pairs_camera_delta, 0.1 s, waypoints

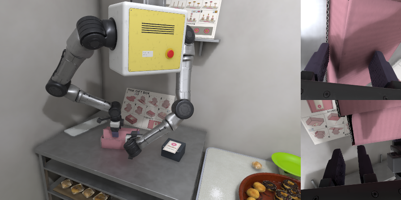R -90 209 1137, 0 -22 98, -100 -3 0, 24. L -215 199 1206, -4 83 55, 5 -55 83, 67. Base. Camera 722, 5 -94 -34

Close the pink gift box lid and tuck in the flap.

R: position x=-1 y=+0 z=+0 rotation rx=+0.1 ry=+0.3 rz=-0.2 | L: position x=+0 y=+0 z=+0 rotation rx=-0.1 ry=+0.3 rz=+0.0 grip=-9 | base forward=+0 left=+0 turn_left=+0.0
